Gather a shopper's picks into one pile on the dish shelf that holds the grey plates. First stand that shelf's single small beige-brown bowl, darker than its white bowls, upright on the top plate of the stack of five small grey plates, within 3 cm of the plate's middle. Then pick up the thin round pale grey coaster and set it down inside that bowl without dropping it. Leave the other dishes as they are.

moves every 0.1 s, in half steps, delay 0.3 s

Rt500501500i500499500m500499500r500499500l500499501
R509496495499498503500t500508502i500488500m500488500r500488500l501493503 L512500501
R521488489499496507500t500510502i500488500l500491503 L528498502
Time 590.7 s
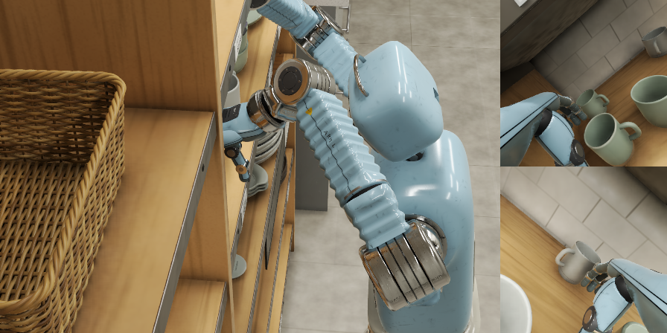C539 R452724615500600500401500511108t516523626i525655627m507655627r489656622l472656603e527728655 L474704508500600500599500489108t516477626i525345627m507345627r489344622l472344603e544689442

R543476483499490516500t500510500i500488500m500488500r500488500l500488501 L556496505
R566466475498484523500t500512500i500488500m500488500r500488500l500489499 L586496506
R583460478498480526500t500510500i500488500m500488500r500488500l500489499 L603496499
R589460486496478527500i500488500m500488500r500488500l500489500 L607496486
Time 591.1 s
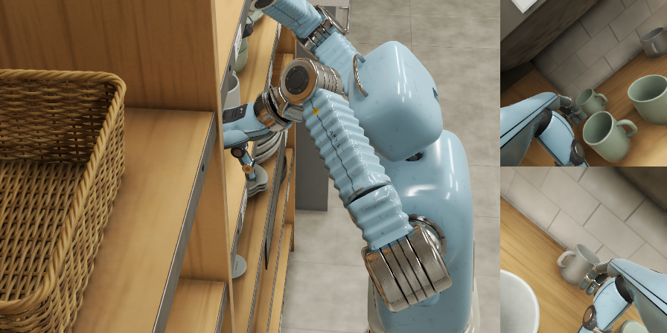C539 R455722613496600499400496509096t516531628i525644627m506644627r489645622l473647607e528728656 L478704509500600500599500489108t516477626i525345627m507345627r489344622l472344603e545690442

R587466494497478524500t500506499i500488500m500488500r500488500l500488500e574532527 L597498475
R580476502497478520500t500505499i500488500m500488500r500488500l500488500e523566518 L583498469
R574486509496480518500t500510500i500488500m500488500r500488500l500488500e488582508 L569498469e507512487
R585498517496478518500t500511500i500489500m500488500r500489500l500490500e478594500 L554498474e504514487
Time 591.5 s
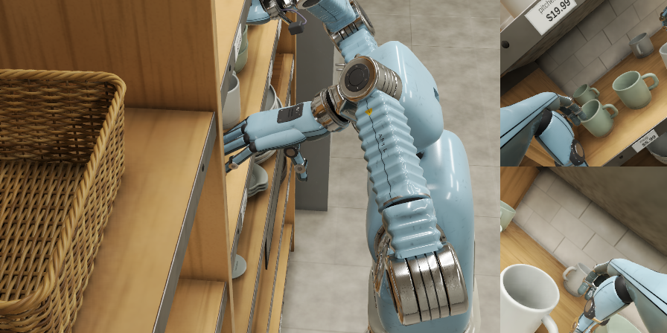C539 R472714609476597496403476494070t516542628i525628627m506629627r489629622l473631606e545729662 L500703507499600500599501489108t516477626i525345627m507345627r489344622l472344603e551693437

R599512523495474521500t500512500i500495500m500495500r500495500l500495500e486604494 L542498481
R601532527496474518500t500512499i500496500m500496500r500496500l500497500e511610495 L524498490
R596550525496474513500t500511499e536610491 L509500495
R587564521497474511500t500499500m500499500e550614483 L502500499
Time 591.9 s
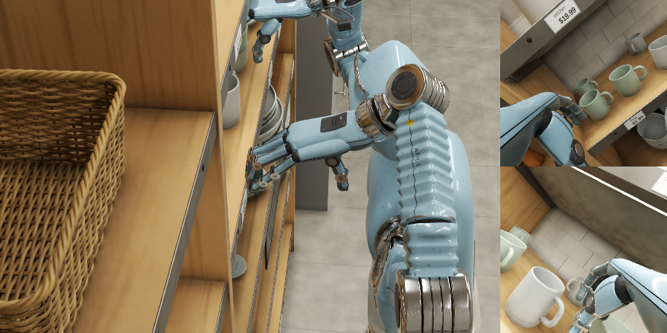C539 R492712611459590486413457478042t516554628i525613627m506612627r489613622l473616606e544752664 L515703500499600500599501489108t516477626i525345627m507345627r489344622l472344603e553698432

R579574518497474511500t500503500i500496500m500498500e564620472
R571586515497476508500t500501500i500499500m500499500e570622457
R561592514496478506500t500507499i500497499m500498499e566620440
R549598509497478504500t500511499i499495499m500497499e572616425
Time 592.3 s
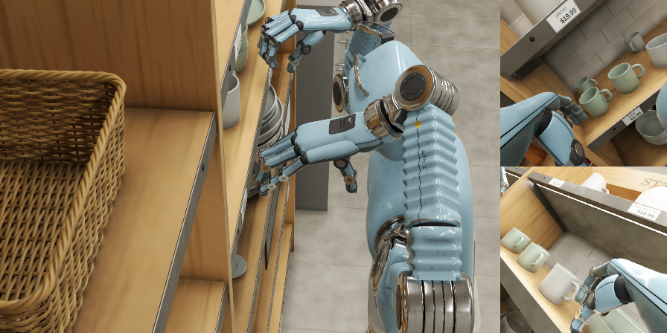C539 R509723615452585476423447465034t516561627i525611627m506611627r489611622l473614606e550772661 L516703500500600500599500489108t516477626i525345627m507345627r489344622l472344603e553698432

R538602503497480504500t500499500i500502500m500501500e570604413
R521606498497482504500t500499500e569592402
R504608491498484501500e569576397
R483604484497488499500e556556404
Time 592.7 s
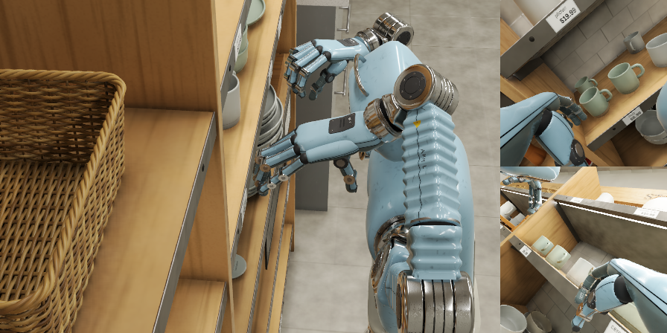C539 R521743617451581467433441455021t516570627i524606627m506608627r489611622l473614606e565798648 L516703500500600500599500489108t516477626i525345627m507345627r489344622l472344603e553698432

R464596478499490498500e534544413
R443582473499494498500e515530432
R427570468501498497500e503522449
R418556463503500496500
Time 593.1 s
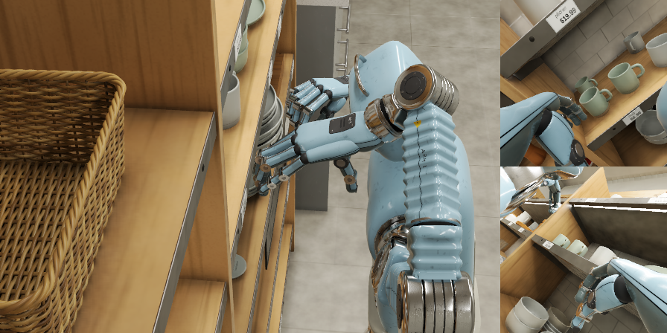C539 R520766614454579460439439450027t516567627i525610627m506611627r489611622l473614606e578816626 L516703500500600500599500489108t516477626i525345627m507345627r489344622l472344603e553698432

R410542461503502496500e469512471
R407532458503506496500e473506482
R405526454503508496500e477504494
R405518450504510495500e471502501
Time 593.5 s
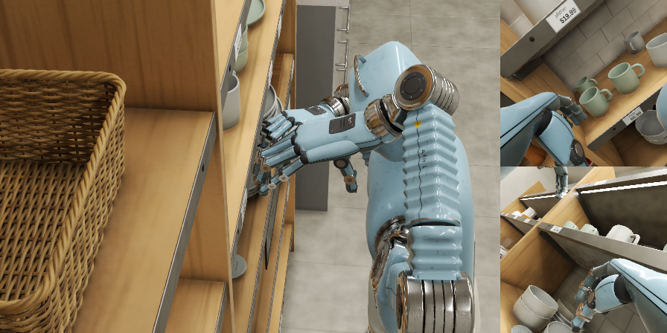C539 R502781605457580459439440448027t516567627i525610627m506611627r489611622l473614606e576822612 L516703500500600500599500489108t516477626i525345627m507345627r489344622l472344603e554698432

R405514450504510495500
R406510447505512497500e450502490
R405508445505514497500e451498496
R406506443505514497500
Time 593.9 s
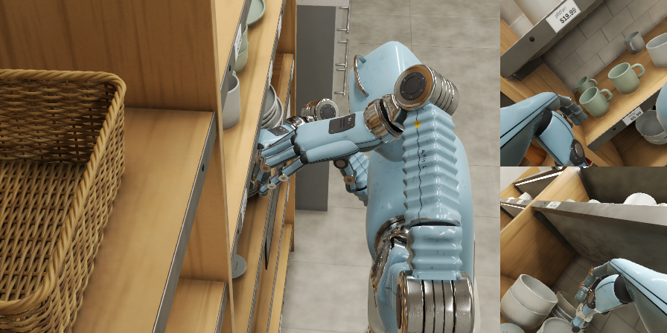C539 R484786596458583463434444449027t516567627i525610627m506611627r489611622l473614606e571823612 L516703500500600500599500489108t516477626i525345627m507345627r489344622l472344603e553698432

R407504442504514495500e434496484
R406502440505514497500e432492490
R408500439505514497500e433488492
R411500440505514497500e430484486
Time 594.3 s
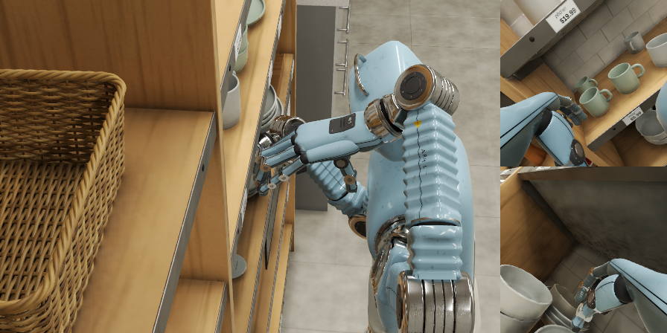C539 R461789583459586470427449454027t516567627i525610627m506611627r489611622l473614606e556822609 L516703500500600500599500489108t516477626i525345627m507345627r489344622l472344603e554698432

R415500443505514497500e433482483
R433498456504512500500e447482493
R457496473503510501500e466488495
R478496489
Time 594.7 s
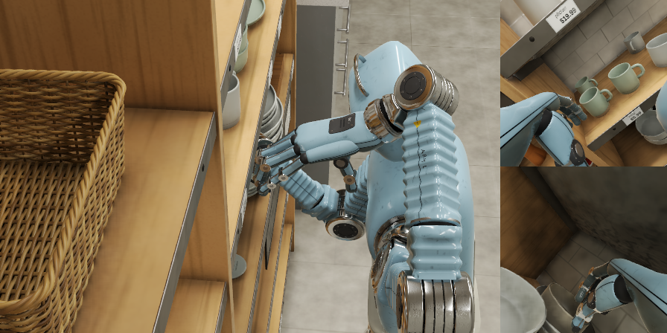C539 R444790571460589477422454458027t516567627i525610627m506611627r489611622l473614606e544820607 L516703500500600500599500489108t516477626i525345627m507345627r489344622l472344603e554698432

hold
hold
hold
hold
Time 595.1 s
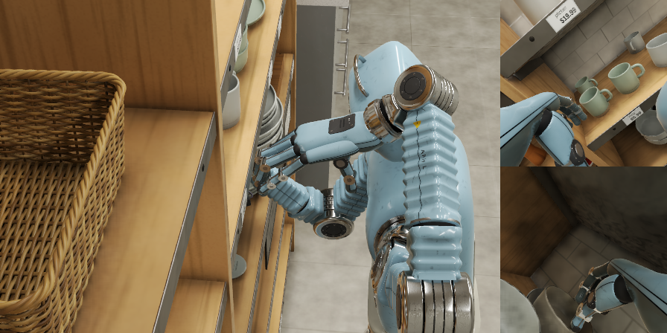C539 R435790566459589481420455461027t516567627i525610627m506611627r489611622l473614606e536817606 L516703500500600500599500489108t516477626i525345627m507345627r489344622l472344603e553698432

hold
R500500500
L500496500
R500502500e506492499 L502490499e511490499
Re511488499 L503486501e515484499
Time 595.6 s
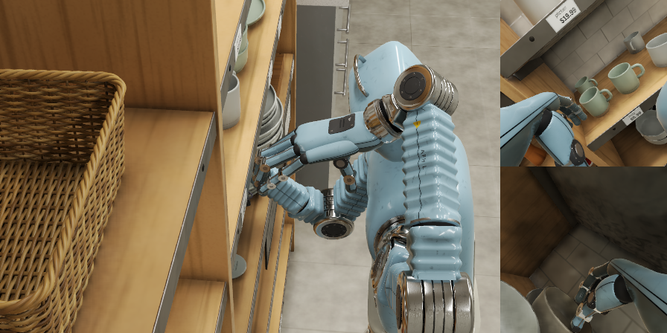C539 R435790566459589480420454461027t516567627i525610627m506611627r489611622l473614606e536817606 L516703500500600500599500489108t516477626i525345627m507345627r489344622l472344603e553698432

Re515484499 L503482501e513480498
Re517482498 L500480500e513478498
Re519480497 L500474500e515474499
Re519476497 L503470501e515470499
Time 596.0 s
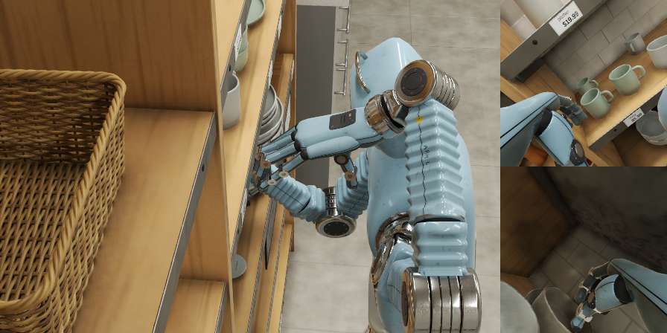C539 R435790566459589480420454461027t516567627i525610627m506611627r489611622l473614606e537816605 L516701500500600500599500489108t516477626i525345627m507345627r489344622l472344603e555697432

Re521472498 L503468501e515466499
Re523470497 L500466500e515464499
Re523468497 L500462500e515462499
Re523466497 L502460499e515460499
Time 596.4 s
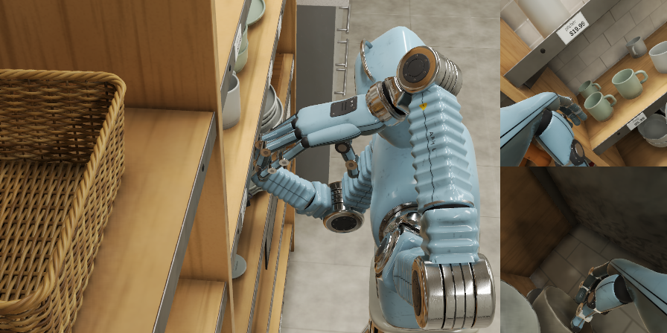C539 R435790566459589480420454461027t516567627i525610627m506611627r489611622l473614606e541812605 L516694500500600500599500489108t516477626i525345627m507345627r489344622l472344603e558691432

R501502502e521464498 L500458500e515458499
Re520464499 L501456502e516456501
Re520464499 L501456502e514456502
Re518462500 L500456500e514456502
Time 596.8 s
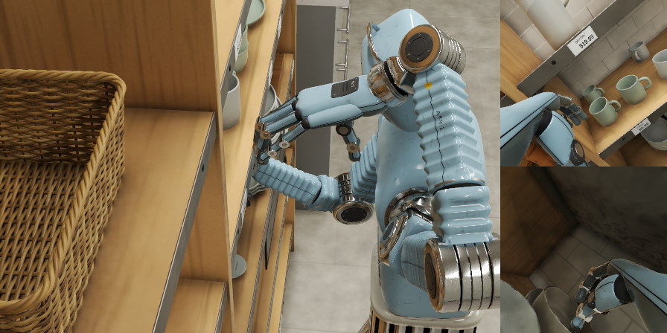C539 R435790566459589480420454461027t516567627i525610627m506611627r489611622l473614606e546805604 L516686500500600500599500489108t516477626i525345627m507345627r489344622l472344603e562682432

Re516460501 L500456500e514456502
Re514460502 L500456500e514456502
Re514460502 L500456500e514458502
Re512460501 L500458500e512458501
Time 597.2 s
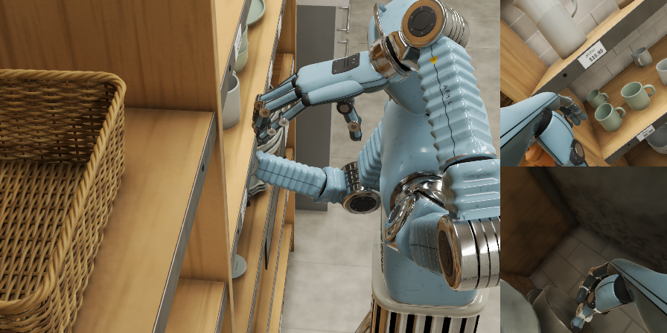C539 R435790566459589480420454461027t516567627i525610627m506611627r489611622l473614606e550796604 L516676500500600500599500489108t516477626i525345627m507345627r489344622l472344603e565673433

Re510460502 L500460500e511458499
R500498500e508458503 L500464500e511460499
Re508458503 L500466500e508460498
Re506458504 L500468500e507462496
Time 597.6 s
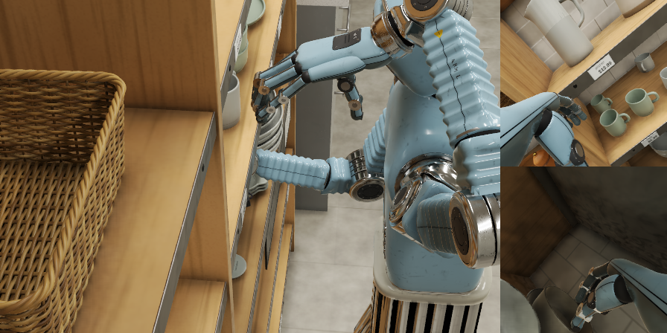C539 R435790566459589480420454461027t516567627i525610627m506611627r489611622l473614606e553788605 L516667500500600500599500489108t516477626i525345627m507345627r489344622l472344603e568663433

Re505466504 L500472500e506468499
Re504474503 L501478502e507474501
Re502480504 L500480500e507480501
R500496500 L500484500e507484501
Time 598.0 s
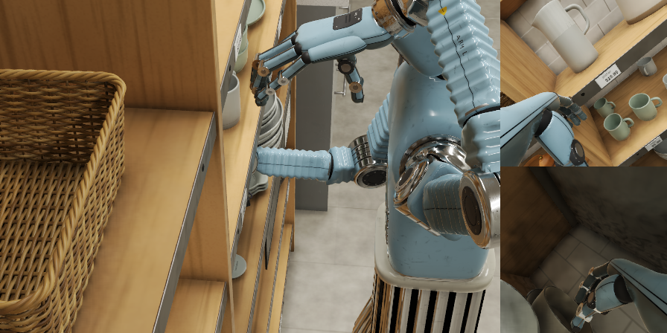C539 R435790566459589480420454461027t516567627i525610627m506611627r489611622l473614606e555777606 L516659500500600500599500489108t516477626i525345627m507345627r489344622l472344603e570653433

L500488500e505488502
L500492500e505492502
hold
hold
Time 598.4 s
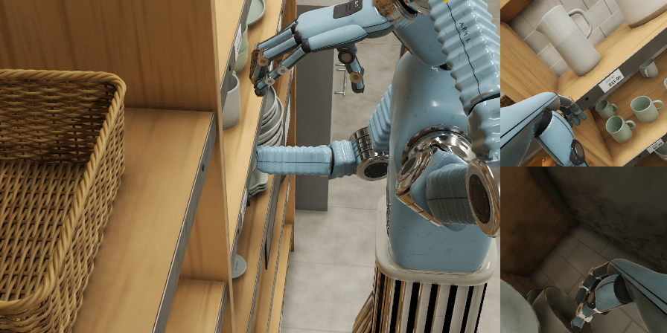C539 R435790566459589480420454461027t516567627i525610627m506611627r489611622l473614606e556774606 L516656500500600500599500489108t516477626i525345627m507345627r489344622l472344603e571650433

hold
R499506498501500497500
R500516496503500492500
R498530492505500488500
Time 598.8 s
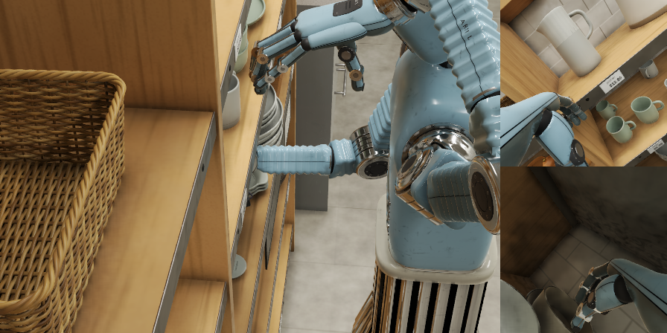C539 R435790566459589480420454461027t516567627i525610627m506611627r489611622l473614606e556773606 L516655500500600500599500489108t516477626i525345627m507345627r489344622l472344603e572649433

R496538488506500486500
R496536488506500486500e482496500
R496528493506500490500t500503501i500495500m500495500r500495500l500495500e484494508
R498518501t500507499
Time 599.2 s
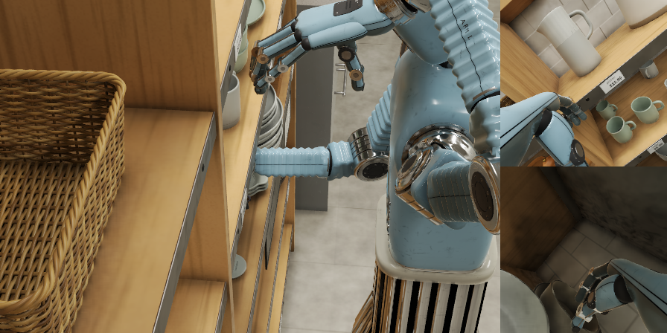C539 R435796565466593483416462460027t516567627i525610627m506611627r489611622l473614606e554773604 L516655500500600500599500489108t516477626i525345627m507345627r489344622l472344603e572649433

R500510500t500506499i500495500m500495500r500495500l500495500
R500508500i500495500m500495500r500495500l500495500
R500508500i500495500m500495500r500495500l500495500
R500506500i500495500m500495500r500495500l500495500
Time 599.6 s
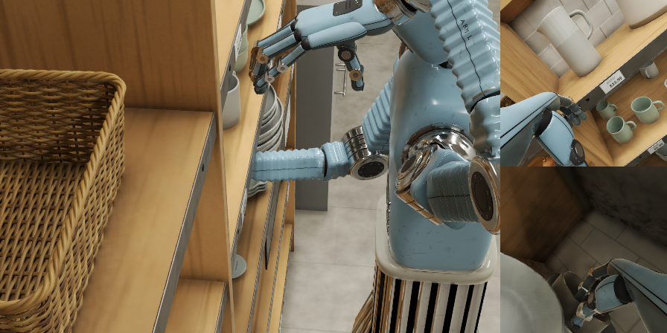C539 R435801564470594486415467459018t516571627i525606627m506606627r489607622l473610606e552772605 L516655500500600500599500489108t516477626i525345627m507345627r489344622l472344603e572649433

R500506500i500495500m500495500r500495500l500495500
R502508499t500502500i500501500m500495500r500495500l500495500
R502508499t500505500i500502500m500495500r500495500l500495500
Rm500496500r500496500l500496500
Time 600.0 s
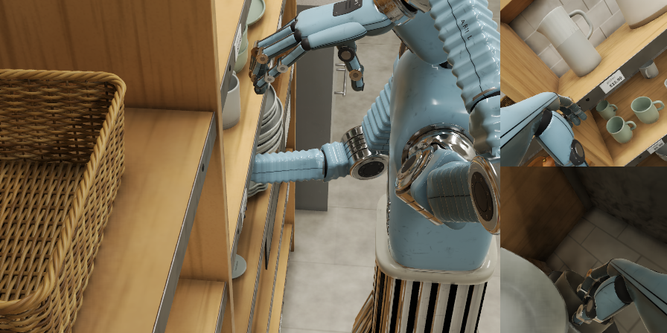C539 R435803564470594486415467459009t517575626i525600627m506600627r489601623l473604606e552772605 L516655500500600500599500489108t516477626i525345627m507345627r489344622l472344603e572649433

R501502502t500501500m500500501r500500499l500501500
Rt500495501i500498500m500499500r500499500l500499500
R501502502499500498500t500501500i499494499m500498499
Rt501509497i499491498m500496498r500498500l500499500
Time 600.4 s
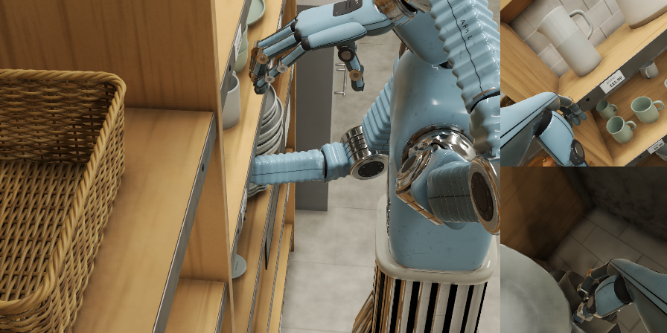C539 R435804564470594486415467459004t516578627i525602627m506595627r489596623l473599606e551772605 L516655500500600500599500489108t516477626i525345627m507345627r489344622l472344603e572649433

Rt501511496i499491497m500496498r500497499l500499500
R503500501500500500500t501514494i498487497m499491498
R503488501498500505500t501513494
R504474500496500509500
R504454500492500515500l500499500
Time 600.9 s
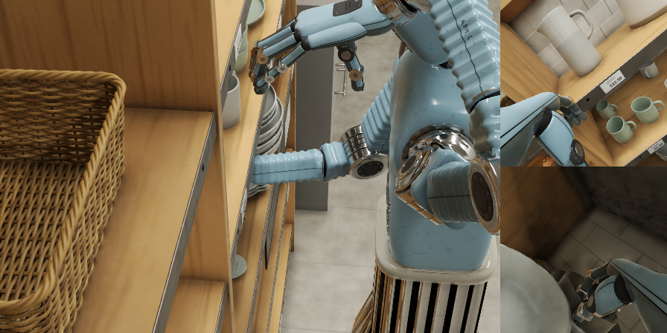C539 R434804564471595485415467459002t517579626i525599627m507594627r489595622l473599606e551772605 L516655500500600500599500489108t516477626i525345627m507345627r489344622l472344603e572649433

R505440504489500522500i499490497m500494498
R511436512489502526500
R519440524489504523500
R536460544494508514500
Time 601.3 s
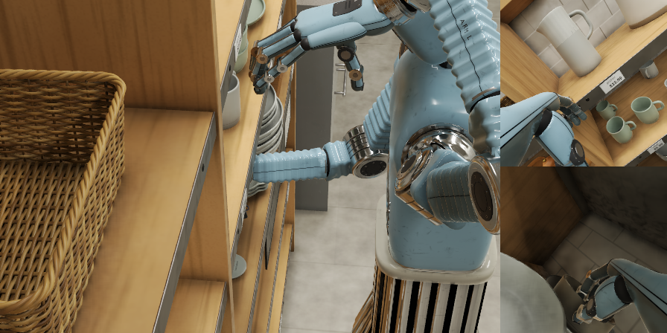C539 R435799564465592483417461460001t517577626i524597628m506592628r489595622l473598606e553772606 L516655500500600500599500489108t516477626i525345627m507345627r489344622l472344603e572649433

R549482565497512508500
R555494573499514503500
R559500571498514501500e574502514
R565502566499514503500e579498509
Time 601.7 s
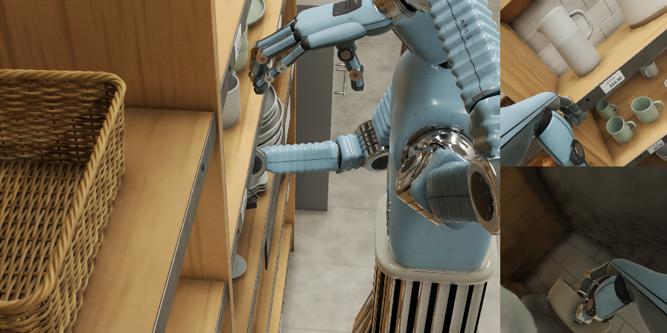C539 R439787569452585479422447466001t517578626i525597628m506593628r489597623l473598606e561773612 L516655500500600500599500489108t516477626i525345627m507345627r489344622l472344603e572649433

R571504560501514502500
R576506551500514500500
R581510544500514500500
R583512539500514500500
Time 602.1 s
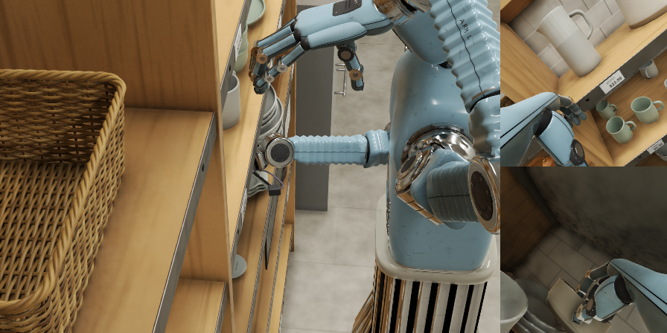C539 R452787585449584484420446474001t517577626i526597629m506593628r489597623l473598606e578773615 L516655500500600500599500489108t516477626i525345627m507345627r489344622l472344603e572649433

R580512533500512500500
R562508525500510500500t500513494i497488495m500492496r500496498
R540506518500506500500
R518502509
